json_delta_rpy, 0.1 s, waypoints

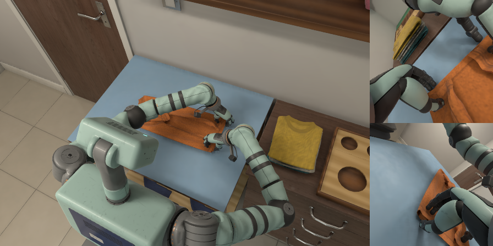R 481 -97 15, 1 16 -99, 0 99 16, 23, tips 12 22 104, 18 57 105, 4 56 105. L 610 -89 15, 7 11 -99, -12 99 10, 28, tips 13 -19 104, 18 -60 105, 3 -58 105. Base. Camera -57 -369 1125, 45 32 -83, 46 -88 -10

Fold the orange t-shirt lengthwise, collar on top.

{"right": {"position": {"x": -0.1, "y": 4.5, "z": 0.0}, "rotation": {"roll": 0.1, "pitch": 0.0, "yaw": 0.0}, "grip": 0.19, "thumb": {"thumb_x": 0.0, "thumb_y": 4.0, "thumb_z": 0.0}, "index": {"index_x": 0.0, "index_y": -3.1, "index_z": 0.0}, "middle": {"middle_x": 0.0, "middle_y": -5.0, "middle_z": 0.0}}, "left": {"position": {"x": 0.4, "y": 4.2, "z": -1.9}, "rotation": {"roll": 0.4, "pitch": 0.0, "yaw": 0.0}, "grip": 0.26, "thumb": {"thumb_x": 0.0, "thumb_y": -3.0, "thumb_z": 0.0}, "index": {"index_x": 0.0, "index_y": 5.0, "index_z": 0.0}, "middle": {"middle_x": 0.0, "middle_y": 5.0, "middle_z": 0.0}}, "base": {"forward": -0.9, "left": 0.7, "turn_left": 0.0}}
